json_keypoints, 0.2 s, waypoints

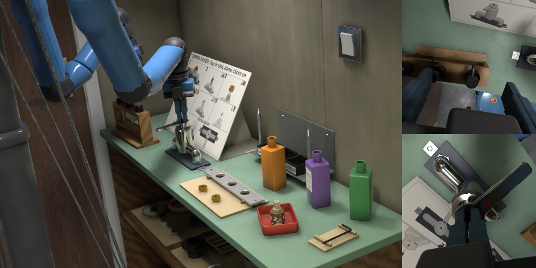R 469 97 145, 0 0 -100, -79 61 0, 7. L 444 333 239, 24 8 -97, -8 -99 -10, 94. Base. Camera -453 -1584 801, 47 81 -35, 84 -54 -10
{"right": {"points": [469.2, 97.4, 265.0, 479.3, 89.3, 145.0, 458.1, 105.7, 145.0]}, "left": {"points": [415.6, 323.3, 355.2, 439.6, 276.5, 233.2, 448.2, 389.5, 244.8]}, "base": [0.0, 0.0, 0.000]}

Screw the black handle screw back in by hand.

{"right": {"points": [469.0, 96.8, 265.3, 483.3, 85.4, 145.3, 454.1, 107.8, 145.3]}, "left": {"points": [415.8, 323.2, 355.9, 439.0, 275.6, 234.0, 448.5, 388.6, 245.0]}, "base": [-0.1, -0.3, 0.000]}
